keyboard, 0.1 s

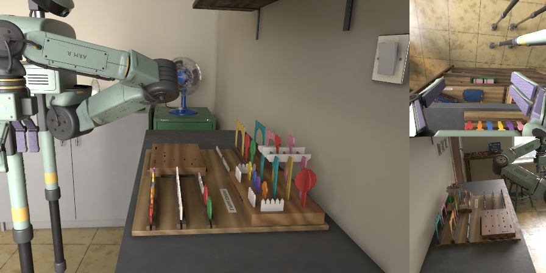R -385 237 663, 0 100 0, -13 0 99, 120. Base. Camera 386, 1 25 97, 100 -3 0

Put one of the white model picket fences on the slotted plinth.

> d10 w1 q2 x40
